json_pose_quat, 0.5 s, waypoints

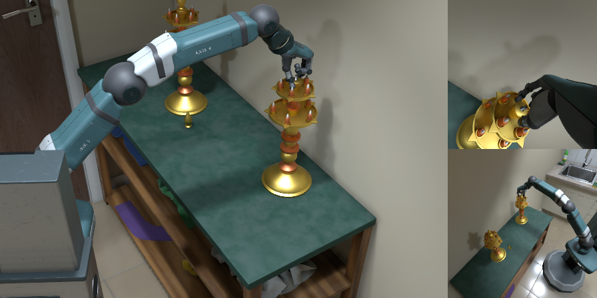R 339 -645 364, 0 0 -100, 38 -93 0, 9, tips -2 30 123, 26 64 124, 6 44 70. Base. Camera -988 -404 1253, 76 -3 -65, -4 -100 0
{"arm": {"position": [0.339, -0.645, 0.364], "rotation": [0.001, -0.981, -0.193, 0.000], "gripper": 0.009, "thumb": [-0.002, 0.030, 0.123], "index": [0.026, 0.064, 0.124], "middle": [0.006, 0.044, 0.070]}, "base": [0.000, 0.000, 0.000]}

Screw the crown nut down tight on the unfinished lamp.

{"arm": {"position": [0.337, -0.646, 0.365], "rotation": [0.001, -0.982, -0.189, 0.000], "gripper": 0.022, "thumb": [0.010, 0.023, 0.125], "index": [0.020, 0.073, 0.125]}}
